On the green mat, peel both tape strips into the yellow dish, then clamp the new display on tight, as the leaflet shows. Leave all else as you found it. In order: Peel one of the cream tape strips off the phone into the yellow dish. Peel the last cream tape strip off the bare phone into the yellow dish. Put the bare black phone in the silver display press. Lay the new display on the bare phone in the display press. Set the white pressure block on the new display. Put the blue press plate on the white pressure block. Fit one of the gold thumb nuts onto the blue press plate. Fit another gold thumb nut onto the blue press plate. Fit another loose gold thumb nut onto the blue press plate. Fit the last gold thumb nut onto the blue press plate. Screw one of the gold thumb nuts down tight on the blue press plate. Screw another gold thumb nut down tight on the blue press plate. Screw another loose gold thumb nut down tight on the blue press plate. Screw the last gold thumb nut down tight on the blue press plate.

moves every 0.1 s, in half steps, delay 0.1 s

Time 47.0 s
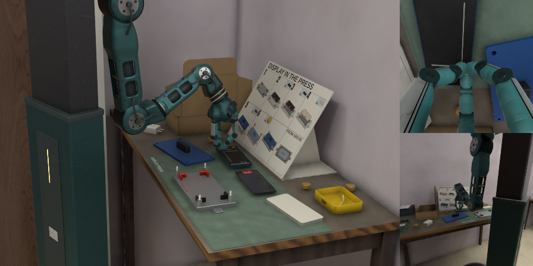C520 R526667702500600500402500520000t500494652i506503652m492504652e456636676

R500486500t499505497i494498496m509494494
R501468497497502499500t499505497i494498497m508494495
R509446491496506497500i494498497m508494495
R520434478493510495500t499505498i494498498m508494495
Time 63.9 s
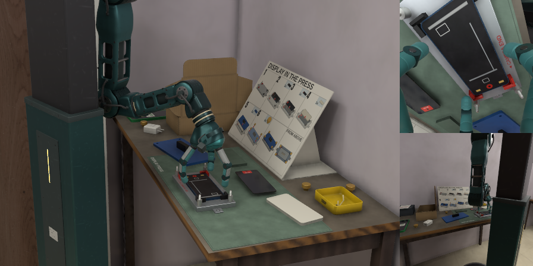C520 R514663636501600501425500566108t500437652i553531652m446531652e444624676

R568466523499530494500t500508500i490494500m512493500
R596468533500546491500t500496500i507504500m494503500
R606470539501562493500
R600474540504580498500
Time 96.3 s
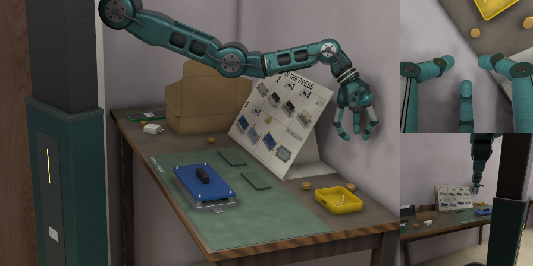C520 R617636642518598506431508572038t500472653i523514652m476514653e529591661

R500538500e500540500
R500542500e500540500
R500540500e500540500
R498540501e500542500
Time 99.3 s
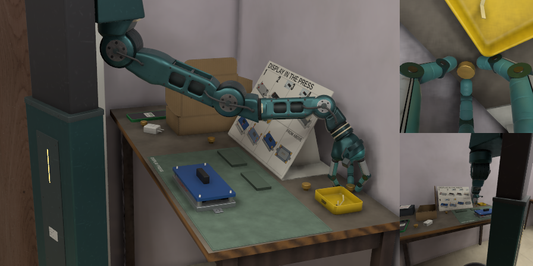C520 R617673642518598506431508572025t500480653i519511653m482511653e529616661

Rt500503498i494497497m506497497
Rt500508495i488493493m513493492
Rt500514491i481489488m519489487
Rt500515492
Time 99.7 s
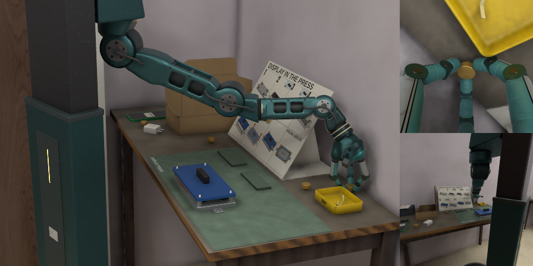C520 R617673642518598507431508572021t500481652i517510652m484509652e529616661

Rt500514493
hold
hold
R500490500
R500482500
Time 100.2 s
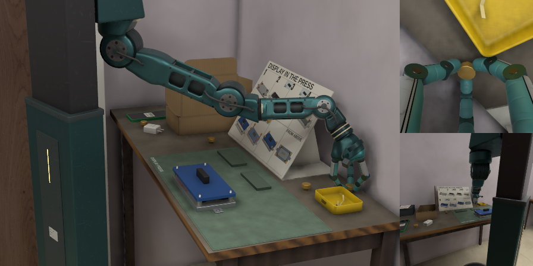C520 R617673642518598506431508572020t500482651i516509652m484509651e529616661

R500486500
R498494501
hold
hold
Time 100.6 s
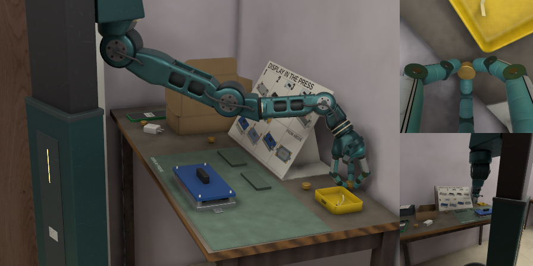C520 R617671642518598506431508572020t500482651i516509652m484509651e529616661

hold
R500494500
R500482500e502482499
R500468500e502466499
R500458500e500456500
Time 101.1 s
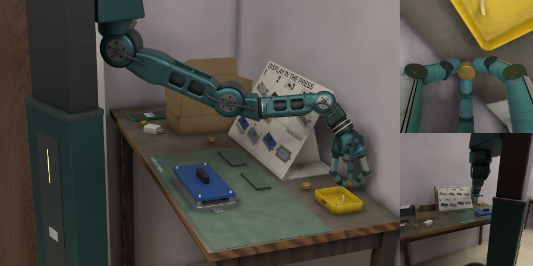C520 R617669642518598506431508572020t500482651i516509652m484509651e529615661

R498452501e500456500
R500442500e500454500
R500446500e500454500
R500452500e500454500
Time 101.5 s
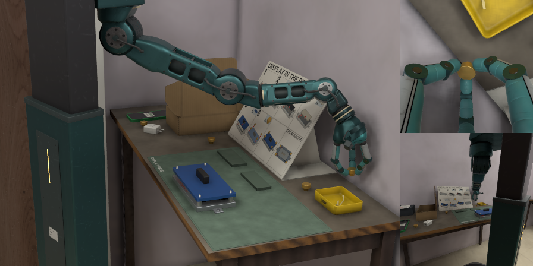C520 R617657642518598506431508572020t500482651i516509652m484509651e529603661

R498458501e500454500
R500454500e500454500
R500456500e500456500
R500456500e500458500
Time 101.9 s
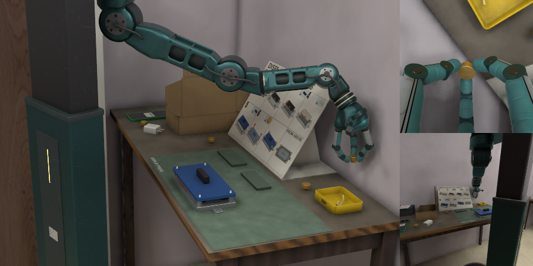C520 R617649642518598506431508572020t500482651i516509652m484509651e529596661

R498458501e500458500
R500454500e500456500
R500456500e500456500
R500458500t500513494i482489489m517489490e500458500
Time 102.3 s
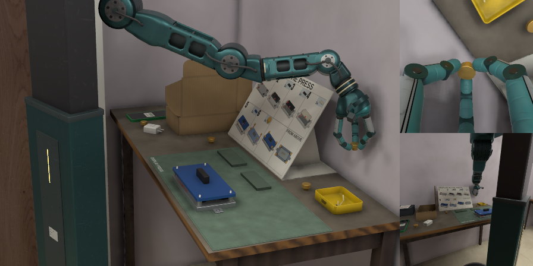C520 R617639642518598506431508572020t500482651i516509652m484509651e529585661

R500458500e500458500
R500460500e500458500
R500462500e500458500
R498470501e500460500
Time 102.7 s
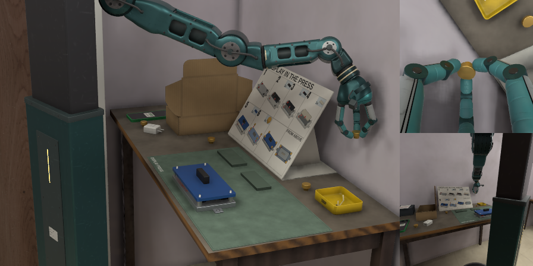C520 R617630642518598506431508572020t500482651i516509652m484509651e529576661

R498480501e500470500
Re500488500
hold
Ri482488488m517489490
